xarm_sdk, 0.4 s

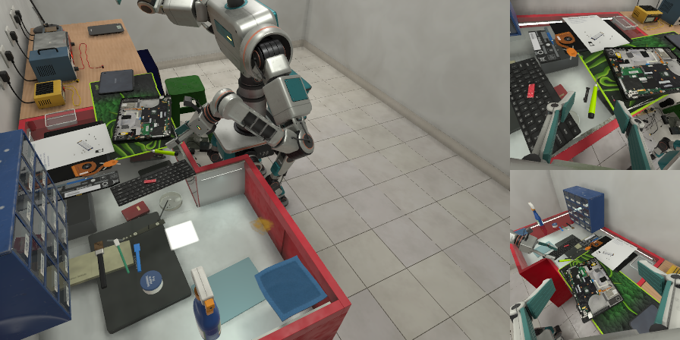R 506 -88 1205, 52 67 -53, 83 -55 11, 144. L 520 389 892, 62 -45 -64, -59 -81 0, 75. Camera 671 1339 1595, -33 -65 -68, -90 43 3
right.set_servo_cartesian([506.0, -88.2, 1204.6, 168.2, -57.0, 66.1])
right.set_gripper_position(849)
left.set_servo_cartesian([519.8, 388.5, 891.7, 179.8, -50.1, -36.0])
left.set_gripper_position(445)

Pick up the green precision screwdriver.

right.set_servo_cartesian([506.1, -88.2, 1204.4, 168.2, -57.0, 66.1])
right.set_gripper_position(850)
left.set_servo_cartesian([527.5, 381.6, 876.7, 179.9, -50.1, -35.9])
left.set_gripper_position(209)
